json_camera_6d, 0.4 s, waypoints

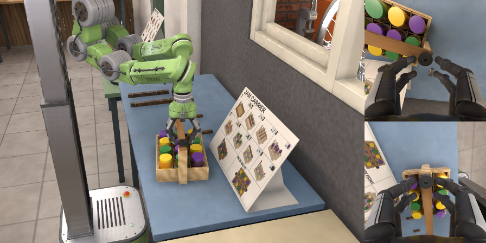R 2 59 1256, 1 88 48, -100 2 -1, 37, tips 19 -26 146, 18 27 146, -18 26 147, -18 -26 146. L 1 -67 1484, 1 88 48, -36 -45 82, 37, tips 18 27 147, 18 -26 147, -18 -26 146, -18 26 146. Base. Camera 841, -1 -88 -48
{"right": {"position": [0.002, 0.059, 1.256], "rotation": [0.020, 0.477, -0.879, -1.000, 0.017, -0.013], "gripper": 0.037, "thumb": [0.019, -0.026, 0.146], "index": [0.018, 0.027, 0.146], "middle": [-0.018, 0.026, 0.147], "ring": [-0.018, -0.026, 0.146]}, "left": {"position": [0.001, -0.067, 1.484], "rotation": [-0.935, 0.176, -0.308, -0.355, -0.445, 0.822], "gripper": 0.037, "thumb": [0.018, 0.027, 0.147], "index": [0.018, -0.026, 0.147], "middle": [-0.018, -0.026, 0.146], "ring": [-0.018, 0.026, 0.146]}, "base": [0.000, 0.000, 0.000]}

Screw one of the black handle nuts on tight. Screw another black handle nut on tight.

{"right": {"position": [-0.011, 0.062, 1.252], "rotation": [0.748, 0.312, -0.586, -0.664, 0.366, -0.652], "gripper": 0.037, "thumb": [0.019, -0.026, 0.146], "index": [0.018, 0.026, 0.146], "middle": [-0.018, 0.026, 0.146], "ring": [-0.018, -0.026, 0.146]}, "left": {"position": [-0.010, -0.071, 1.493], "rotation": [-0.382, 0.448, -0.809, -0.924, -0.176, 0.339], "gripper": 0.037, "thumb": [0.018, 0.026, 0.146], "index": [0.018, -0.027, 0.147], "middle": [-0.018, -0.026, 0.146], "ring": [-0.018, 0.026, 0.146]}, "base": [0.000, 0.000, 0.000]}
